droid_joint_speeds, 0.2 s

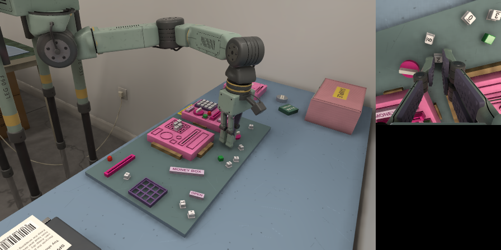R joints -56 96 85 86 84 95 -14, 783 124 35, 0 0 -100, -28 -96 0, 11. Torso joints 588. Base. Camera 1010 -476 451, -45 73 -52, 83 55 6

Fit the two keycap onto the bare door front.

[0.01, 0.07, -0.06, -0.03, -0.06, 0.06, 0.01, 0.94, 0.000, 0.000, 0.000, 0.00]
